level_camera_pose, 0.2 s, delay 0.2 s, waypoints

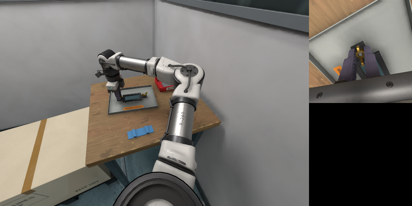R -204 452 504, 0 100 1, 5 -1 100, 15. Base. Head 4 45. Camera 487, 0 71 71, 100 0 0
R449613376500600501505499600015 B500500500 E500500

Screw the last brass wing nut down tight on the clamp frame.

R449613376500600501517499599044 B501500500 E501499
